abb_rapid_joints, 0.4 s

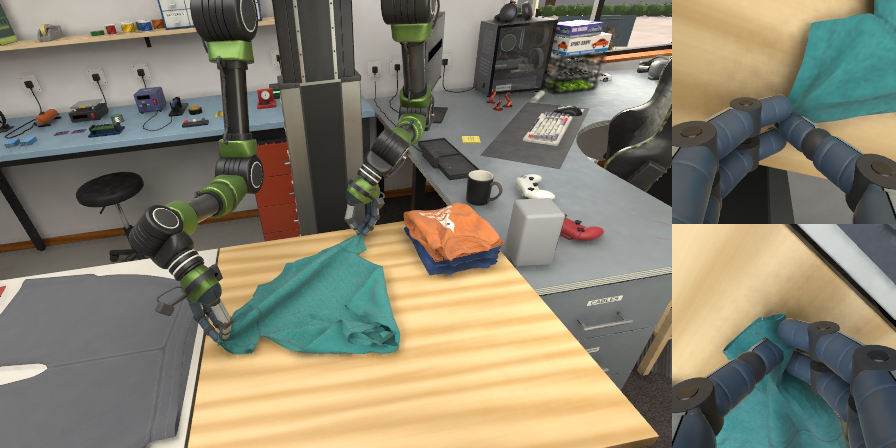R joints 22 9 96 47 -82 115, 567 -307 44, 14 14 -98, -69 -69 -20, 0, tips 0 -7 147, 12 5 147, -12 6 148. L joints -29 -31 132 33 -69 131, 264 43 33, 3 -9 -100, 25 -96 9, 0, tips 0 6 145, 12 -5 147, -12 -5 147. Torso joints 621. Base. Camera 1134 -121 632, -83 9 -55, 15 99 -7
T_ROB_R: MoveAbsJ [22.2,9.1,95.6,46.7,-82.1,115.5], vmax, fine, tool0;
T_ROB_R: g_MoveTo 0.0;
T_ROB_R: Set_thumb [0.0,-6.8,146.7];
T_ROB_R: Set_index [11.5,5.3,146.9];
T_ROB_R: Set_middle [-11.5,6.4,148.3];
T_ROB_L: MoveAbsJ [-29.4,-30.9,131.7,33.0,-69.2,131.0], vmax, fine, tool0;
T_ROB_L: g_MoveTo 0.0;
T_ROB_L: Set_thumb [0.0,5.9,145.4];
T_ROB_L: Set_index [11.5,-4.5,146.8];
T_ROB_L: Set_middle [-11.5,-4.8,147.2];
Set_torso [621.1];
Set_base [0.0,0.0,0.0];

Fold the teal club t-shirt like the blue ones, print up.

T_ROB_R: MoveAbsJ [20.5,9.0,94.2,43.2,-81.1,116.2], vmax, fine, tool0;
T_ROB_R: Set_thumb [0.0,9.8,139.0];
T_ROB_R: Set_index [11.5,-5.4,142.2];
T_ROB_R: Set_middle [-11.5,-8.5,141.4];
T_ROB_L: MoveAbsJ [-30.1,-31.0,130.7,31.8,-68.6,131.3], vmax, fine, tool0;
T_ROB_L: Set_thumb [0.0,-7.8,139.2];
T_ROB_L: Set_index [11.5,5.9,141.7];
T_ROB_L: Set_middle [-11.5,7.5,141.1];
Set_base [0.0,-0.1,0.0];
